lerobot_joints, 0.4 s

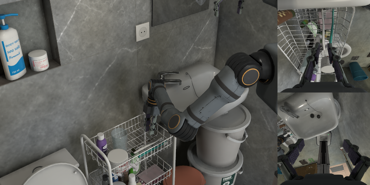R joints 111 -22 3 8 -113 23, 607 13 1316, 0 0 -100, 0 -100 0, 106. L joints 0 42 93 32 -97 -65, 407 465 864, -8 18 -98, -92 -40 0, 23. Torso joints 799. Camera -830 784 1874, 83 -18 -53, -23 -97 -3
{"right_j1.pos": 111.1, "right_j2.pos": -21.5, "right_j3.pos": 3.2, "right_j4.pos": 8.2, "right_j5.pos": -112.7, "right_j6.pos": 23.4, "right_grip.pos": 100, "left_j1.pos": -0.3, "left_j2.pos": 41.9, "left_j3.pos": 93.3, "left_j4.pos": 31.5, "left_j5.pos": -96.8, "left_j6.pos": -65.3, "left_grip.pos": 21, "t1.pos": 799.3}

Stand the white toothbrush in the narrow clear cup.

{"right_j1.pos": 111.3, "right_j2.pos": -21.5, "right_j3.pos": 2.8, "right_j4.pos": 8.3, "right_j5.pos": -112.5, "right_j6.pos": 23.4, "right_grip.pos": 100, "left_j1.pos": 0.4, "left_j2.pos": 35.7, "left_j3.pos": 82.8, "left_j4.pos": 33.0, "left_j5.pos": -85.2, "left_j6.pos": -71.7, "left_grip.pos": 19, "t1.pos": 799.3}
